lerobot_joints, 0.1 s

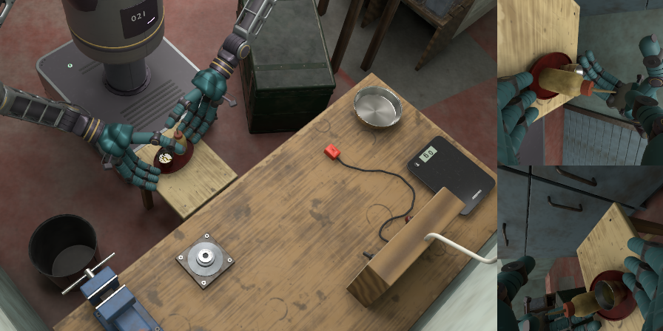R joints 63 76 9 114 106 49 -49, 551 -232 542, 75 50 -44, -23 -42 -88, 167, tips 0 -99 232, 37 96 235, 0 96 235, -37 98 234. L joints 56 92 28 108 33 10 13, 473 -91 533, 15 -88 -45, 7 -45 89, 166, tips 0 99 232, 37 -96 234, 0 -96 235, -37 -96 234. Torso joints 20. Camera 1295 -738 2173, -29 39 -87, 69 72 9
{"right_j1.pos": 62.9, "right_j2.pos": 76.4, "right_j3.pos": 8.5, "right_j4.pos": 114.2, "right_j5.pos": 106.3, "right_j6.pos": 48.5, "right_j7.pos": -48.7, "right_grip.pos": 83, "right_thumb_x.pos": 0.0, "right_thumb_y.pos": -99.3, "right_thumb_z.pos": 231.9, "right_index_x.pos": 36.8, "right_index_y.pos": 96.0, "right_index_z.pos": 234.6, "right_middle_x.pos": 0.0, "right_middle_y.pos": 96.0, "right_middle_z.pos": 234.6, "right_ring_x.pos": -36.8, "right_ring_y.pos": 97.9, "right_ring_z.pos": 234.4, "left_j1.pos": 56.3, "left_j2.pos": 92.3, "left_j3.pos": 28.1, "left_j4.pos": 108.4, "left_j5.pos": 32.9, "left_j6.pos": 9.5, "left_j7.pos": 13.4, "left_grip.pos": 82, "left_thumb_x.pos": 0.0, "left_thumb_y.pos": 99.0, "left_thumb_z.pos": 232.3, "left_index_x.pos": 36.8, "left_index_y.pos": -95.9, "left_index_z.pos": 234.4, "left_middle_x.pos": 0.0, "left_middle_y.pos": -95.6, "left_middle_z.pos": 234.8, "left_ring_x.pos": -36.8, "left_ring_y.pos": -96.2, "left_ring_z.pos": 234.4, "t1.pos": 19.7}

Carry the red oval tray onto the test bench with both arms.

{"right_j1.pos": 63.3, "right_j2.pos": 76.9, "right_j3.pos": 9.0, "right_j4.pos": 114.3, "right_j5.pos": 105.0, "right_j6.pos": 48.7, "right_j7.pos": -45.9, "right_grip.pos": 82, "right_thumb_x.pos": 0.0, "right_thumb_y.pos": -99.5, "right_thumb_z.pos": 231.9, "right_index_x.pos": 36.9, "right_index_y.pos": 95.4, "right_index_z.pos": 235.0, "right_middle_x.pos": 0.0, "right_middle_y.pos": 95.5, "right_middle_z.pos": 235.0, "right_ring_x.pos": -36.9, "right_ring_y.pos": 80.1, "right_ring_z.pos": 236.3, "left_j1.pos": 55.9, "left_j2.pos": 93.1, "left_j3.pos": 27.7, "left_j4.pos": 106.8, "left_j5.pos": 32.5, "left_j6.pos": 12.9, "left_j7.pos": 13.4, "left_grip.pos": 75, "left_thumb_x.pos": 0.0, "left_thumb_y.pos": 98.6, "left_thumb_z.pos": 232.3, "left_index_x.pos": 36.9, "left_index_y.pos": -87.0, "left_index_z.pos": 236.3, "left_middle_x.pos": 0.0, "left_middle_y.pos": -90.7, "left_middle_z.pos": 235.7, "left_ring_x.pos": -36.9, "left_ring_y.pos": -96.6, "left_ring_z.pos": 234.1, "t1.pos": 19.8}
